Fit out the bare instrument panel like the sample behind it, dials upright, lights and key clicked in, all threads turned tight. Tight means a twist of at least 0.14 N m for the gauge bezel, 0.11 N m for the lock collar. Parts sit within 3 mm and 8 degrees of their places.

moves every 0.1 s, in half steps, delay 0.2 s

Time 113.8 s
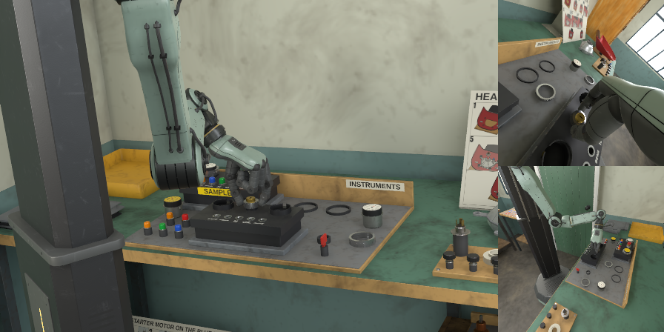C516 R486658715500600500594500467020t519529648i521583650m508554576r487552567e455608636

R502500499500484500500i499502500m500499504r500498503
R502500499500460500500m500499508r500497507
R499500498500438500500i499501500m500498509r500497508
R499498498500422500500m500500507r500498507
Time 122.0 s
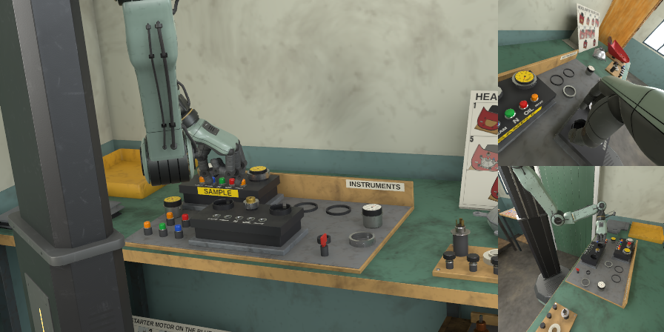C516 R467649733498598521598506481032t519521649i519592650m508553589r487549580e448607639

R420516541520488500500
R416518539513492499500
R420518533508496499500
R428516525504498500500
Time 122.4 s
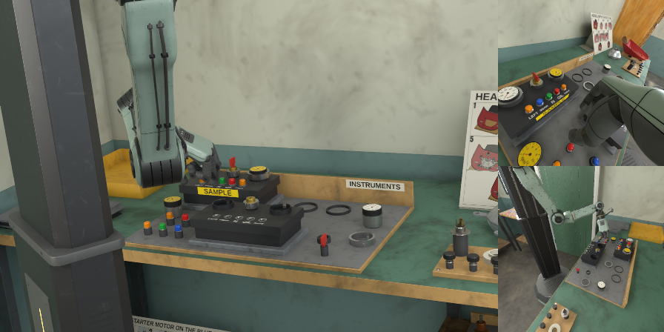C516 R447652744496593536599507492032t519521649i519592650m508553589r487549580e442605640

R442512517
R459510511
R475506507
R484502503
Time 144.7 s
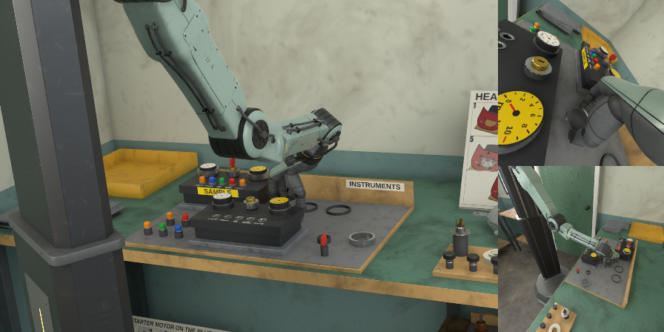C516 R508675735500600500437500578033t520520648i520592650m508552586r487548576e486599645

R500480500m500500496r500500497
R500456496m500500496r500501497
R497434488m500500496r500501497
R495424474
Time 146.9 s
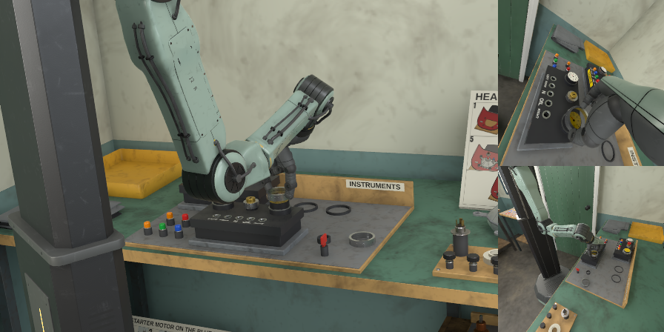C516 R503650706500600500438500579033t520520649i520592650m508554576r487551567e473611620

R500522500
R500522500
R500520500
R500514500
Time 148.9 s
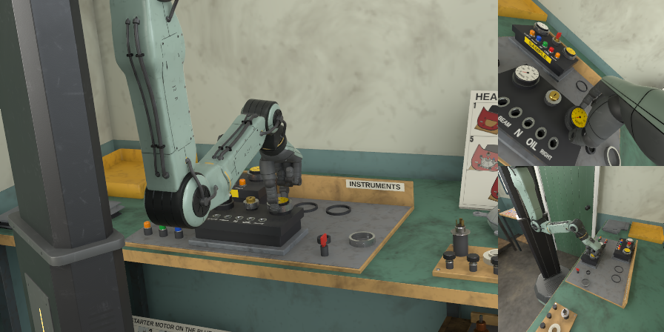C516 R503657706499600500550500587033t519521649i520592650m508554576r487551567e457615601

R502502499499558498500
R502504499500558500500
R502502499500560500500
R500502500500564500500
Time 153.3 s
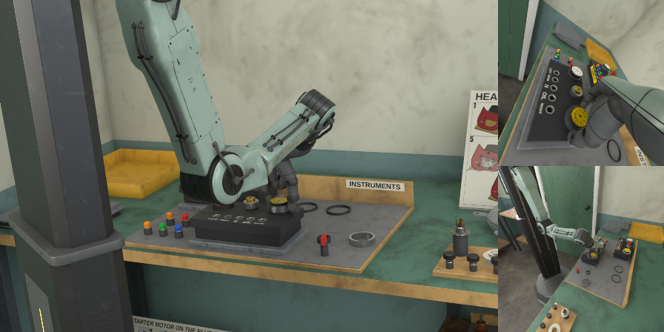C516 R503657706500600500439500579035t519518649i520594650m508552589r487548579e472612619

R499500498500554500500t501507499i501493499m500500499r500500499
R499500498500566500500t502515498i501486498m500500496r500500496
R500500500500572500500t502519497i502481497
R500500500501568497500m500500496r500500496
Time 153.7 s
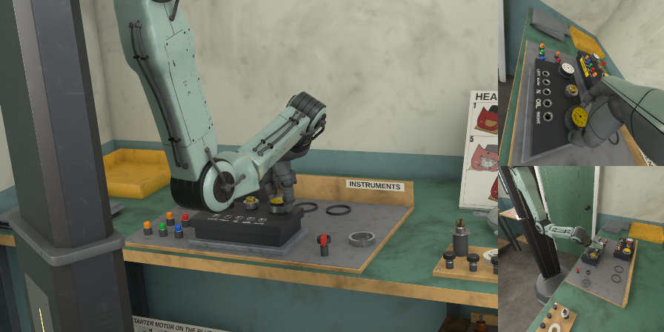C516 R503657706499600500477500597033t519520648i520592650m508552587r487548577e466614612

R500500500501564497500t502520497i502481497m500500496r500500497
R500500500500562500500r500500497
R500500500500560500500m500500496r500501497
R500500500501558497500m500500496r500501497
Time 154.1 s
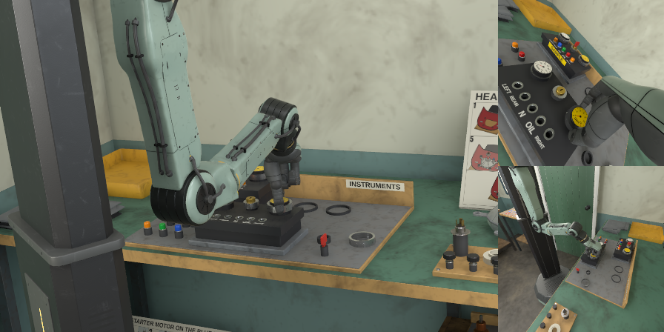C516 R503657706499600500526501597032t519520649i520591650m508552582r487549573e458615604

R499500498501556497500
R500500500500556500500m501500497r500501497
R500500500500558500500
R500500500500558500500m500501498r500501498
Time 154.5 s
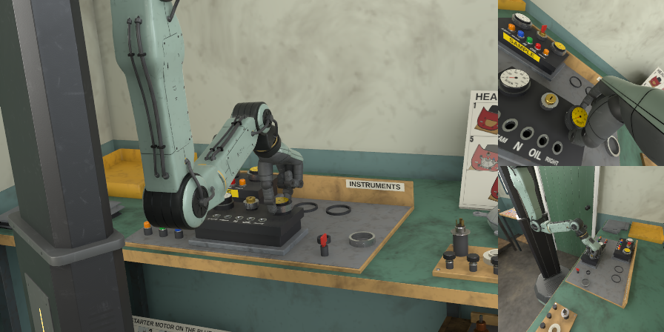C516 R503657706500600500564500577032t519520649i520591650m508552578r487550569e456615601

R500500500500558500500
R500500500500562500500m500502499r500501499
R500500500500566500500
R500500500498572501500
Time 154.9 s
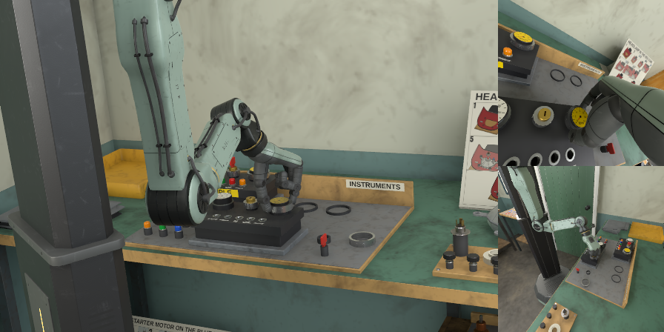C516 R503657706500600501592500540033t519520649i520591650m508554576r487551568e457615606

R500500500498578501500
R501500502498576501500t501513498i501488498
R501500502498566501500t500503500i500497500
R500500500498550501500t501500500i500501500
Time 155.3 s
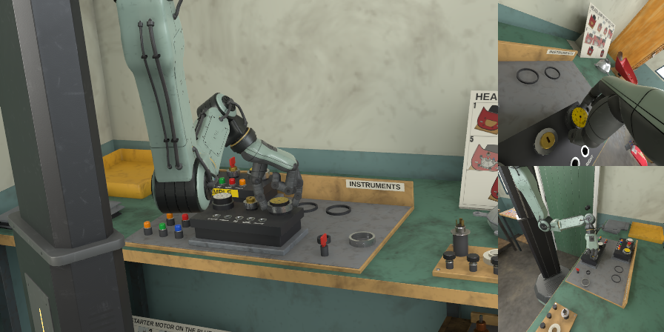C516 R503657706500600501599500484034t519520649i519591650m508554576r487551567e458613620

R500500500498526501500t501500500
Rt501500500i501501500
Rt500499500i500501500
Rt500497500i500504500
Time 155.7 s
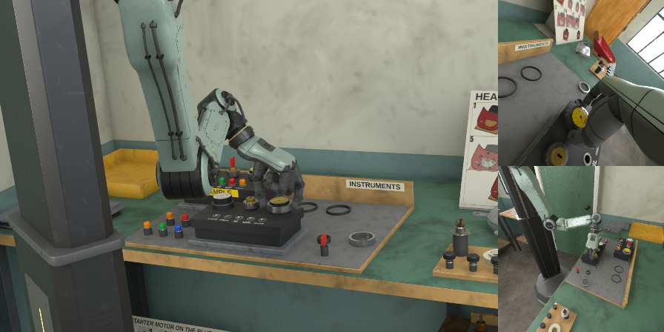C516 R503658706500600500595500467037t519518649i519593650m508554576r487551567e459611627

Rt501494500i500506500m500499505r500498504
Rt500495500m500498509r500497507
Rt500498500i500502500m500498509r500498509
R500500500500494500500m499500507r500499507
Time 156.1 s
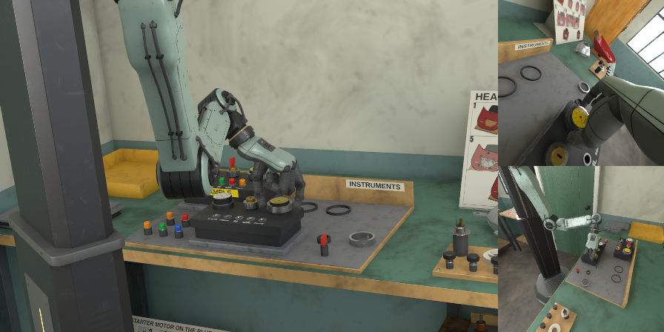C516 R503658706500600500595500468044t520513649i520599650m508553581r487549571e459611628

R500500500500474500500m499500505r500500505
R500500500500452500500
R501500497500432500500
R501500497502422499500r500500501
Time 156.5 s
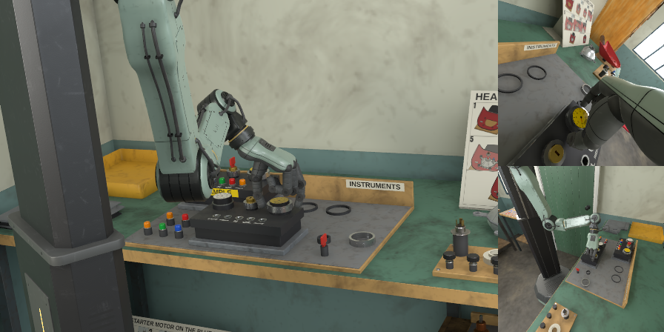C516 R503658706500600499600500493043t519513649i520599650m508552589r487548579e459612622

R499500498502424499500
R500498500502430499500
R500500500503432501500
R500500500501436502500
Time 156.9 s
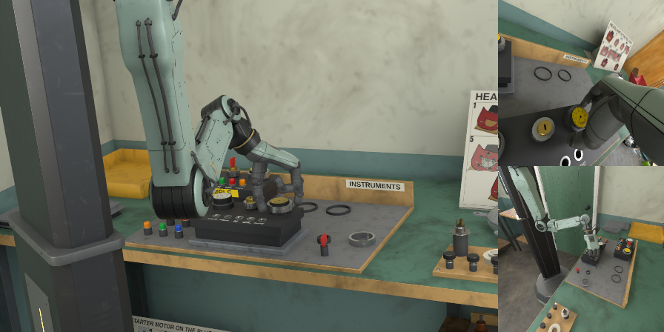C516 R503657706500600499591500542043t519513649i520599650m508552589r487548580e457615607

R502500499502442499500
R502500499502444499500
R500500500500444500500
R500500500501444502500
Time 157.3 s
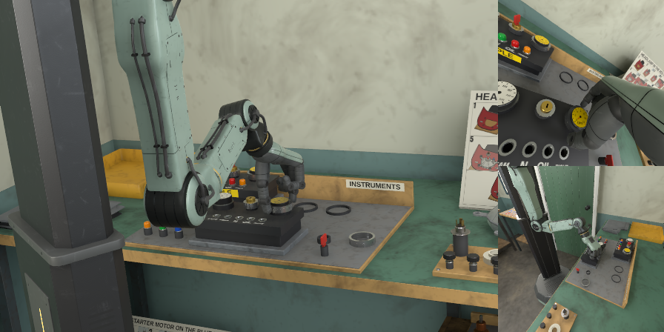C516 R503657706500600499558500582043t519513649i520599650m508552589r487548580e456615601

R501500502501444502500
R500500500500444500500
R500500500500442500500
R502500499500440500500
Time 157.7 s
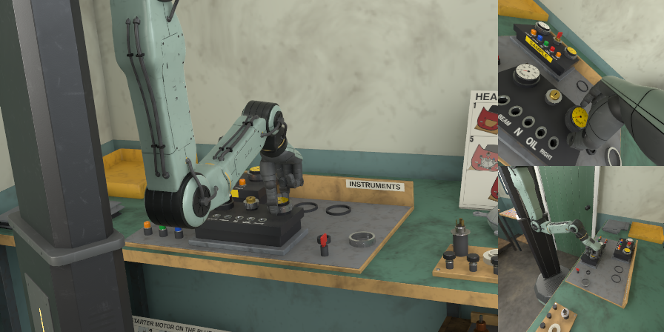C516 R503657706500600500523500597043t519513649i520599650m508552589r487548580e458615603

R502500499500436500500
R500500500500432500500
R501500502499430503500t500501500i500499500
R500500500499434503500t500504500i500496500
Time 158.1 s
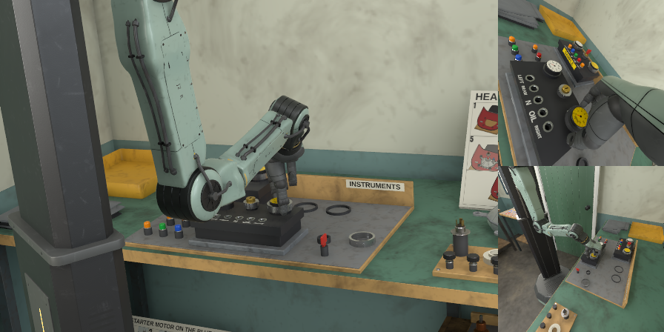C516 R503657706501600500475500597043t519513649i520599650m508552589r487548580e464614610

R500500500498442501500t500505500i500495500
R500500500498464501500t500505500i500495500
Rt500504500i500495500
R499500498500516500500t500504500i500495500
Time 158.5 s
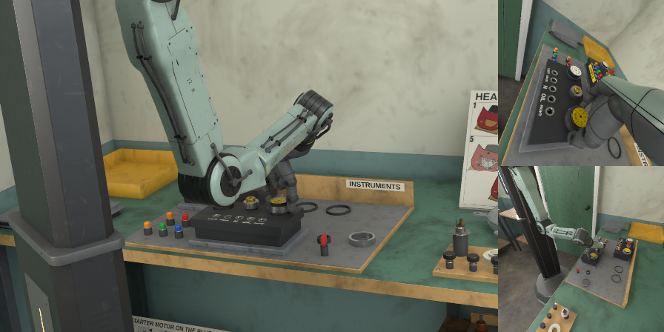C516 R503657706500600500438500578037t519517649i520594650m508552589r487548580e472612619

R499500498500538500500
R499500498500556500500t501511499i501489499m500500497r500500497
R502502499500568500500t503518497i502482497m501500496r500500496
R500502500499570498500t503519497i502482497
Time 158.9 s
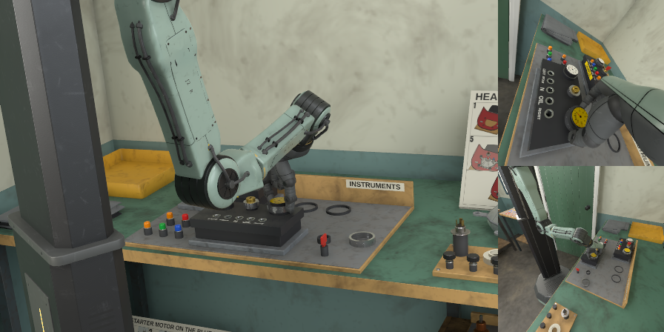C516 R503657706500600500459500591034t518519649i519592650m508552588r487548579e468613614

R499500498499568498500t502520497i502480497m500500496r500500496
R499500498502564499500t502520497m500500496
R499500498502562499500m500500496r500500497
R499500498499560498500m500500496r500501497
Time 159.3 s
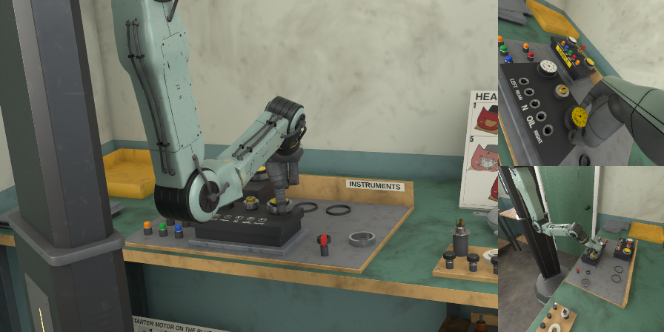C516 R503657706499600500515500599033t519520649i519592650m508552582r487548574e459615605

R498500501499558498500
R498500501500558500500m500500496r500501497
R500500500500558500500
R500500500499558498500i503480496m500501498r500501497
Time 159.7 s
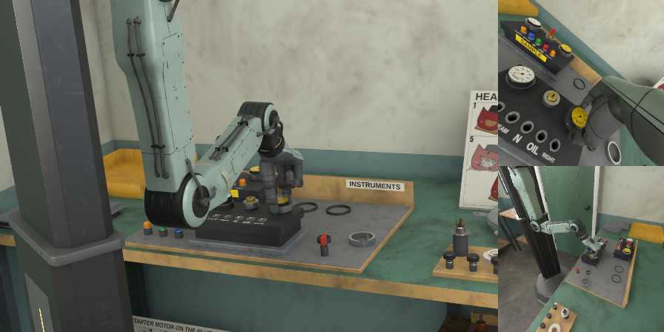C516 R503657706499600500552500586033t518520649i519592650m508552579r487550571e456615601

R498500501499558498500
R498500501500558500500
R500500500500562500500m500501499r500501499
R500500500497566499500
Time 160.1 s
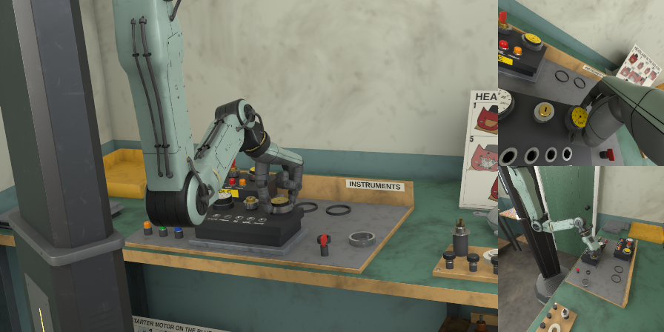C516 R503658706499600501587500550033t518520649i519591650m508553576r487551568e457615604

R498502501497572499500
R499502503498578501500
R499500503498578501500t502512498i502488498
R501500502497566499500t500502500i500498500
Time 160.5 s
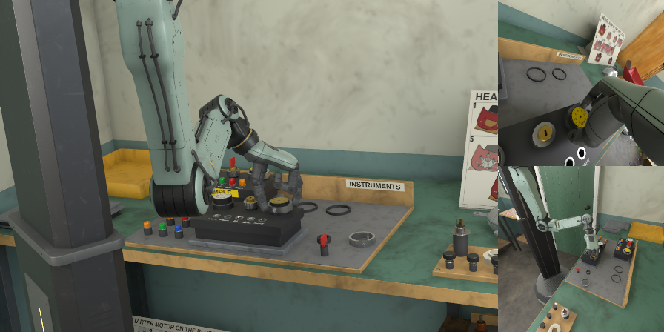C516 R503658706500600501600500496034t518520649i519591650m508554576r487551567e458614616

R501500502497548499500t501500500i500501500
R498500501498524501500t501500500
Rt501500500i500501500
Rt501499500
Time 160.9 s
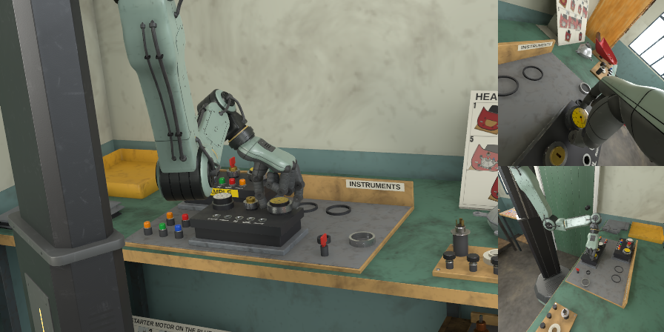C516 R503658706500600500595500468037t518518649i519593650m508554576r487551567e459611627

R500500500500500500500t501496500i500503500
Rt501493500i500507500m500499506r500498505
Rt501495500i500506500m500499507r500497507
Rt500498500i500502500m500500507r500497508
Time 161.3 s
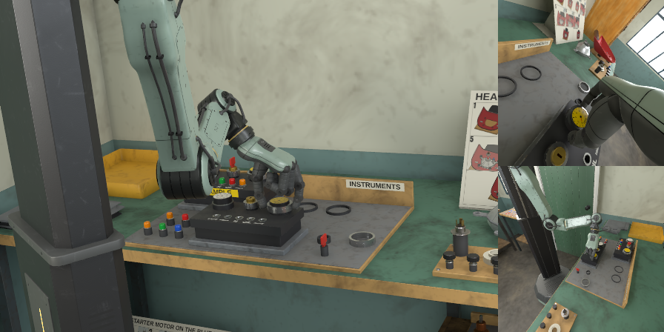C516 R503658706500600500595500467042t519514649i519597650m508554577r487551568e459611627

R502498499500492500500t500501500m500500507r500499507
R502498499500472500500t500501500m500499506r500500505
R500500500500450500500m500499505
R499502498500432500500r500500502
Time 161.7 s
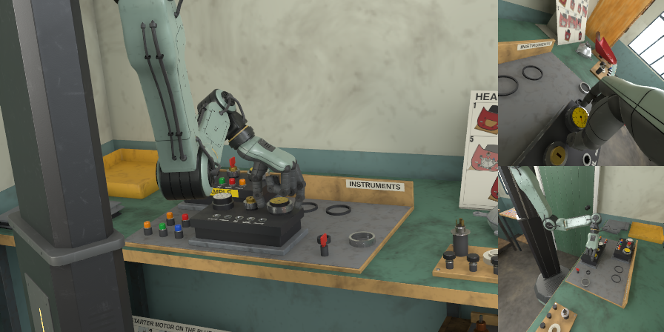C516 R503658706500600500598500482044t519513649i519599650m508552588r487548578e459612625

R499500498500422500500
R502500499502424499500
R502500499503428501500
R500500500503432501500
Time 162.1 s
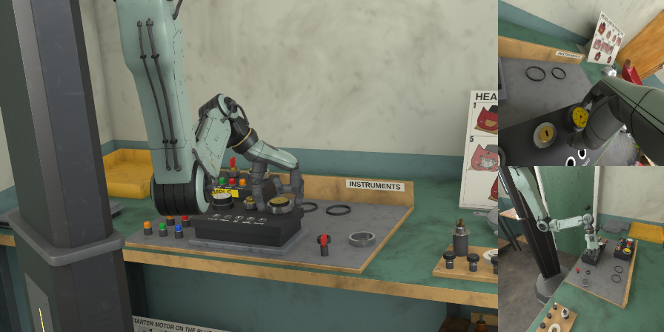C516 R503658706500600499595500531044t519513649i519599650m508552589r487548580e458615610

R500500500502438499500
R500500500502442499500
R500500500502442499500
R502500499501444502500
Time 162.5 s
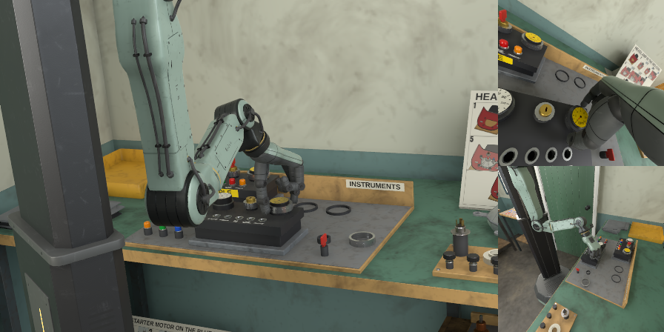C516 R503658706500600499569500572044t519513649i519599650m508552589r487548580e456615602

R502500499501446502500
R501500502500444500500
R500500500500442500500
R500498500500442500500
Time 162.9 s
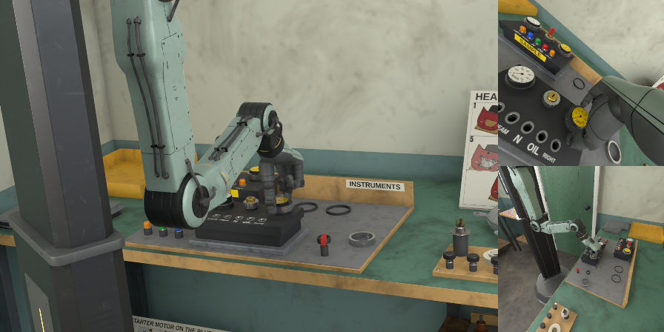C516 R503658706500600499527500596044t519513649i519599650m508552589r487548580e457615602

R500500500500440500500
R500500500500438500500
R502500499501432502500
R503500501499428503500t500501500i500499500
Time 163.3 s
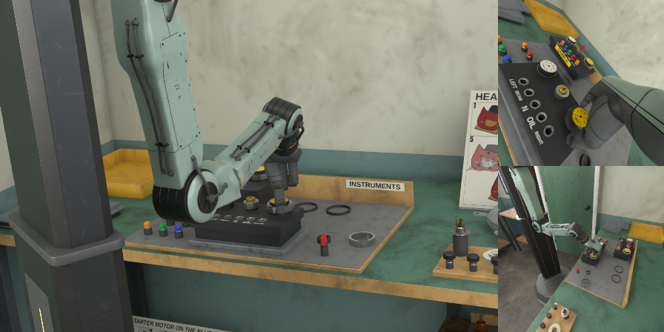C516 R503658706501600500480500598044t519513649i519599650m508552589r487548580e462615608

R501500502498434501500t500505500i500495500
R500500500498444501500t500508500
R499500498498466501500t500505500i500495500
R500500500500492500500t500504500i500495500
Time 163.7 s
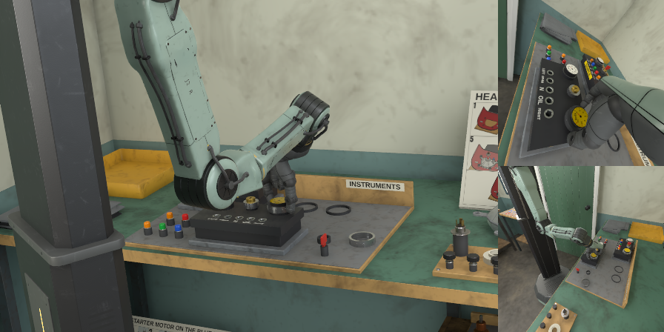C516 R503658706500600500441500581038t519517649i519595650m508552589r487548580e472612618

R500500500500518500500t500499500i500499500
R499500498500540500500t500510499i501490499m500500499r500500499
R499500498500558500500t502524496i503477496m500500496r500500497
R500502500500568500500t504536491i505465491r500500496
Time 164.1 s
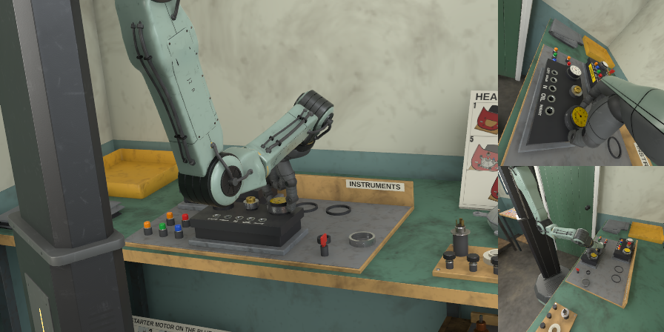C516 R503658706500600500449500586034t519519649i519593650m508552589r487548580e470613616

R500500500500570500500m500500496r500500496
R499500498500568500500t504536490i505465490m500500496r500500496
R500500500499564498500t504534491i505467491m500500496r500500497
R500500500499562498500t503530493i504471493m500500496r500500497
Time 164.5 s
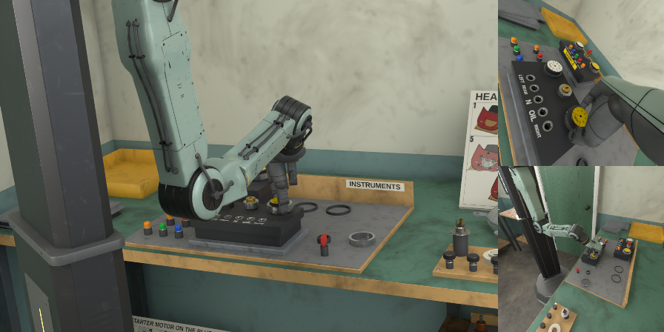C516 R503658706499600500498500600032t519521649i520591650m508552584r487548575e461615606

R500500500501560497500t503526495i503474495m500500496r500501497
R498500501502558499500t503522496i502478496m500500496r500501497
R498500501500558500500t502518497i501482497r500501497
R500500500499558498500t502515498i502485498m500501498r500501498
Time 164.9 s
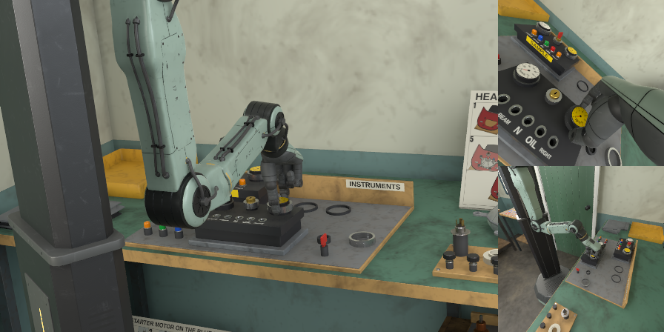C516 R503658706499600500548500588032t519521649i519591650m508552578r487549570e457615601

R500500500499556498500m500501498r500501498
R500500500500556500500t501518497i502484497m500501499r500502499
R500500500500560500500t502521496i502480496
R500500500499564498500t503524495i502477495
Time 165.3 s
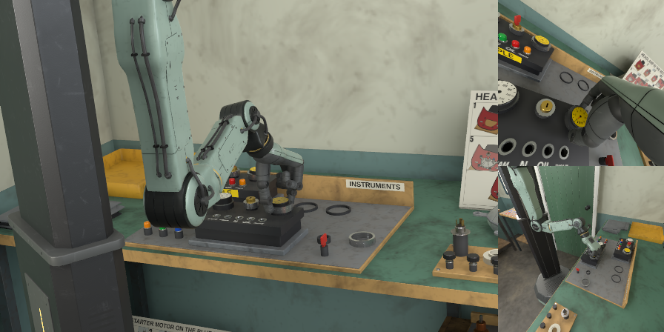C516 R503658706500600501581500559033t519520649i520591650m508554576r487551568e456615602

R500500500498568501500t504527495i503475495
R500500500498572501500r500500499
R500500500498578501500t506527495
R500500500498576501500t509526495
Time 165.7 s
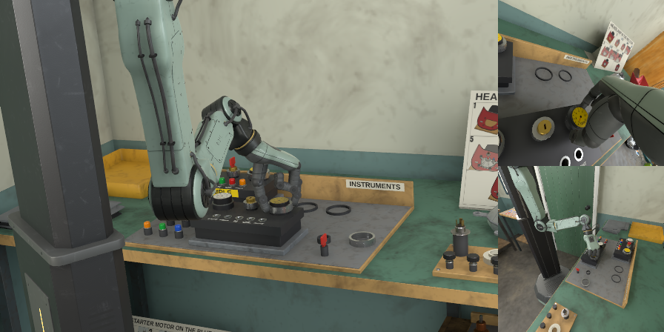C516 R503658706500600500599500510032t514521648i520591650m508554576r487551567e458614613

R500500504500566500500t512524496i502478496
R499498507500548500500t516521497i501481496
R499498513500522500500t517516498i500487497
Rt517511499i500491498
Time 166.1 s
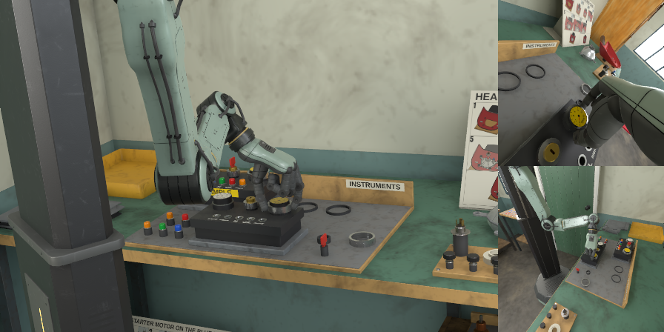C516 R503658704500600500595500470029t509523648i520589650m508554576r487551567e459612625

Rt511510499i500492499
R503498507t510514498i501488498
R503498507501512502500t510521497i502481497r500500501
R503500507501534502500t510525496i503477496
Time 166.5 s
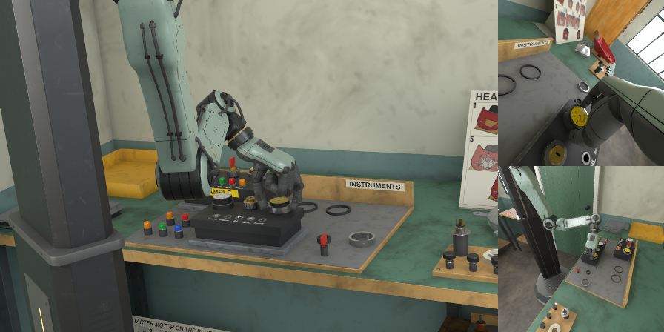C516 R502658705500600499595499468033t517520648i519591650m508554576r487551567e459611627

R503500507502538499500t510525495
R503498507500522500500t513525496i502479496
R504498509501508502500t515522497i502483497
Rt514518497i501485497r500500499
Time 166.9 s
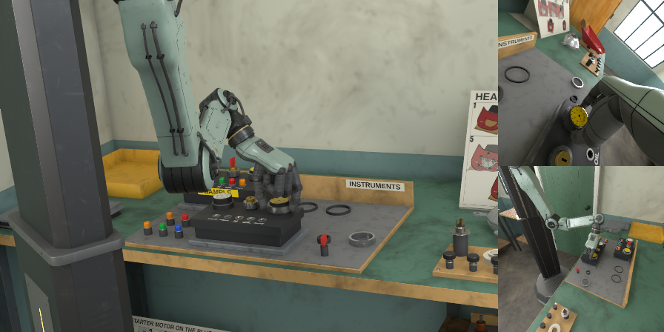C516 R502658705501600499586499449032t517521649i519590650m508554576r487551568e460609633

Rt509517498i501486498
Rt504510499i501492499
Rt499501500i500499500r500500501
R503498507t499500500i500501500r500500501
hold
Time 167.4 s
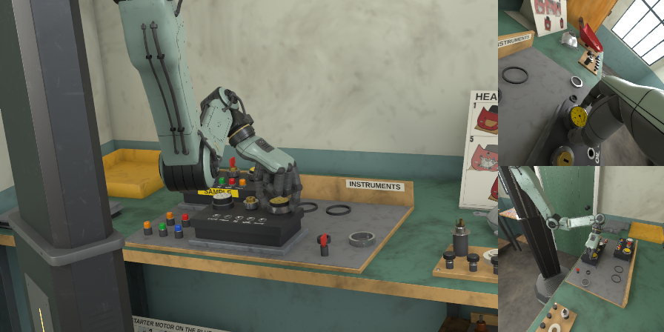C516 R502658705500600499586500449034t519519649i519591650m508554576r487551567e460609633

Rt501500500
Rt501499500i501500500
Rt501496500i500503500
R500500500t501493500i500508500m500499506r500498505
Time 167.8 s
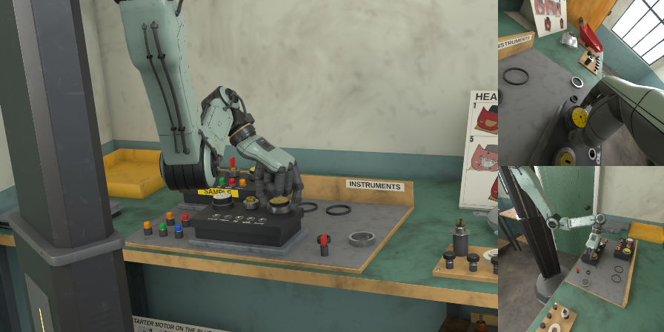C516 R503658706500600500586500449037t518518649i519593650m508554576r487551568e461609634

Ri501507500m500498509r500497508
Rt501498500i501503500m500498509r500497508
R500496500m500500507r500499506
R500488500r500500504
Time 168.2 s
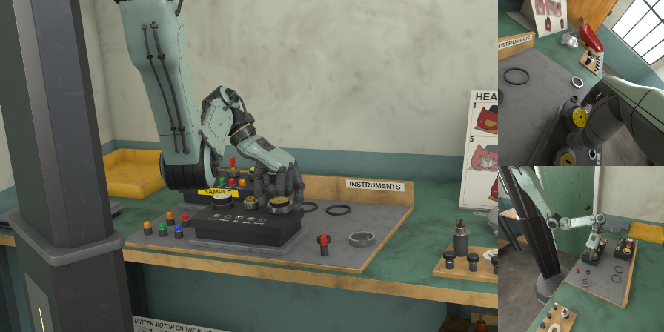C516 R503658706500600500586500449045t519512649i520601650m508551584r487548575e461609634

R505474496502496499500m500501503
R513456490503490497500
R529456481504476494500
R554474463505458491500
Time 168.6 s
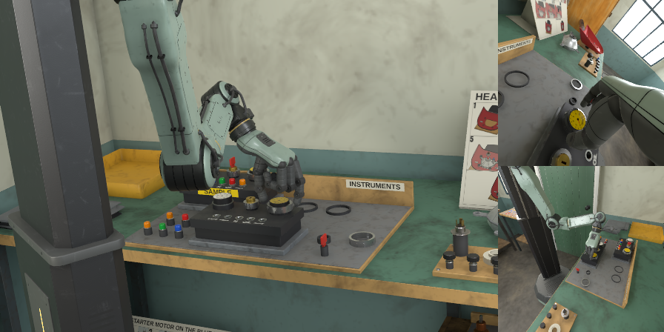C516 R504652705501600501588500452045t520512649i520600650m508552589r487548579e461609632

R568492451506446489500
R566504452507442486500
R560510457508442483500
R555514461507442482500
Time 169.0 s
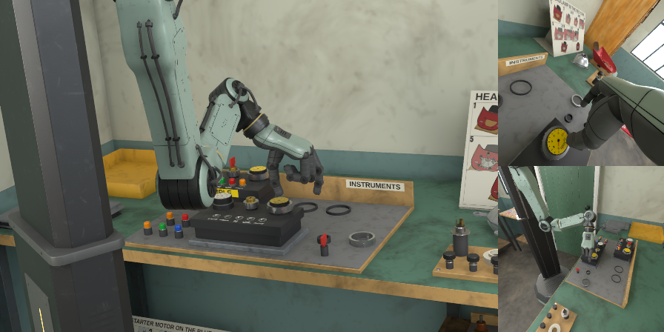C516 R517649697507600507599494487045t520512649i520600650m508552589r487548579e459614613

R551516462505444481500
R546518465503450481500
R543518468504458483500
R540516472504462485500
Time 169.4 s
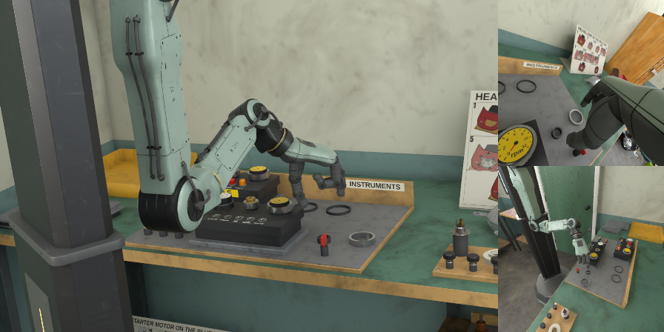C516 R529652689515598514594482528045t520512649i520600650m508552589r487548579e453615594

R538518472503464486500
R534520474501468487500
R533520477501472487500
R533520477502474488500
